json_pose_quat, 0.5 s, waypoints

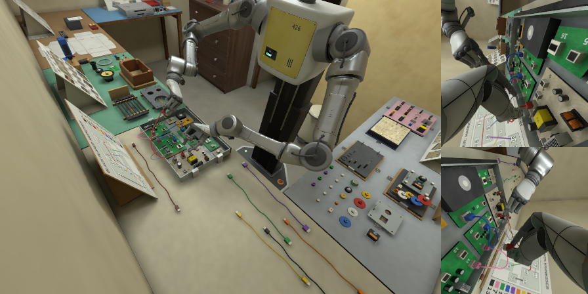R 583 -226 149, 74 4 -67, 0 100 6, 3, tips 16 36 134, 18 61 135, 7 49 68, -11 46 60. L 580 -51 74, 74 -7 -67, 3 100 -7, 18, tips 14 -25 135, 16 -72 136, 6 -47 80, -11 -44 71. Base. Camera 896 491 760, -47 -48 -74, -77 63 7
{"right": {"position": [0.583, -0.226, 0.149], "rotation": [0.403, 0.010, 0.915, 0.026], "gripper": 0.003, "thumb": [0.016, 0.036, 0.134], "index": [0.018, 0.061, 0.135], "middle": [0.007, 0.049, 0.068], "ring": [-0.011, 0.046, 0.060]}, "left": {"position": [0.580, -0.051, 0.074], "rotation": [0.404, 0.002, 0.914, -0.037], "gripper": 0.018, "thumb": [0.014, -0.025, 0.135], "index": [0.016, -0.072, 0.136], "middle": [0.006, -0.047, 0.080], "ring": [-0.011, -0.044, 0.071]}, "base": [0.000, 0.000, 0.000]}

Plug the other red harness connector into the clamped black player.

{"right": {"position": [0.590, -0.256, 0.093], "gripper": 0.000, "thumb": [0.022, 0.075, 0.115], "index": [0.025, 0.023, 0.112], "middle": [0.007, 0.048, 0.068]}, "left": {"position": [0.567, -0.083, 0.115], "rotation": [0.375, -0.002, 0.927, 0.001], "gripper": 0.013, "thumb": [0.015, -0.030, 0.134], "index": [0.016, -0.071, 0.136], "ring": [-0.011, -0.044, 0.070]}}
